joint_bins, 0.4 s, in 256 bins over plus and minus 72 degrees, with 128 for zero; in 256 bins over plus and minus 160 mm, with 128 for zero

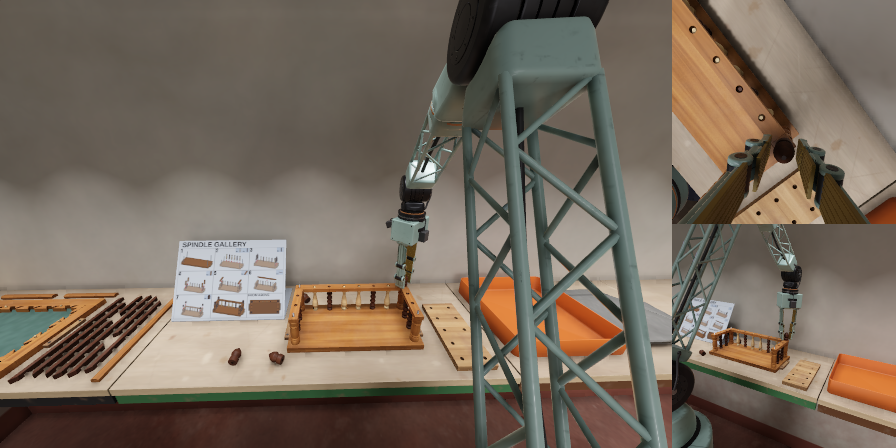R joints 27 24 106 0 50 -53, 646 -317 1004, 0 0 -100, 43 -90 0, 40. Torso joints 11. Base. Head -21 20. Camera 67 176 1482, 88 -34 -34, -36 -93 0

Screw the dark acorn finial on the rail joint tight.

128 128 128 128 128 66 58 128 128 128 128 128 128
